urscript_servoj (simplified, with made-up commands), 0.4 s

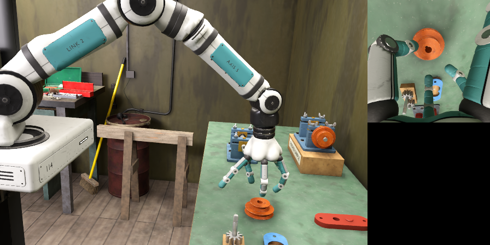R joints -21 48 82 0 47 74, 659 226 90, 5 1 -100, 60 -80 2, 66, tips 0 -41 146, 113 -37 129, 24 33 146, -24 33 146, -112 -36 129. Torso joints 755. Base. Camera 541 -703 528, -12 95 -28, 99 13 4
servoj([-0.3600, 0.8306, 1.4318, -0.0051, 0.8208, 1.2913])
rq_move(149)
set_thumb([0.000, -0.041, 0.146])
set_index([0.113, -0.037, 0.129])
set_middle([0.024, 0.033, 0.146])
set_ring([-0.024, 0.033, 0.146])
set_little([-0.112, -0.036, 0.129])
set_torso([0.755])
set_base([0.000, 0.000, 0.0000])

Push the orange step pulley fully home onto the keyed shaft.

servoj([-0.3598, 0.8815, 1.3459, 0.0007, 0.9128, 1.3223])
set_index([0.114, -0.037, 0.128])
set_middle([0.024, 0.034, 0.146])
set_little([-0.112, -0.037, 0.130])
set_base([0.000, 0.000, 0.0001])
